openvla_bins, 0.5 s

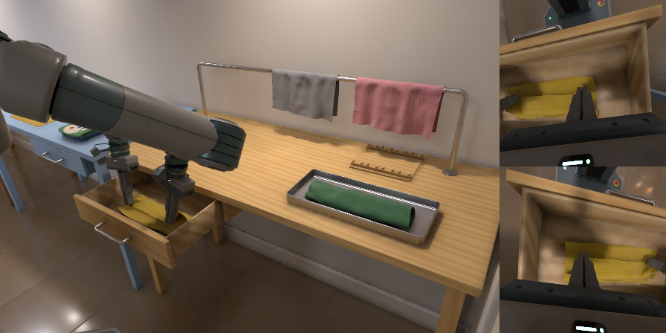R -257 169 1187, -19 89 42, -78 -39 48, 2. L -428 122 1301, 9 97 22, -79 -6 61, 2. Base. Camera 1419, -8 -87 -48

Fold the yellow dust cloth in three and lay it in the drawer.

121 138 123 128 128 128 7 122 138 123 128 128 128 7 128 128 128
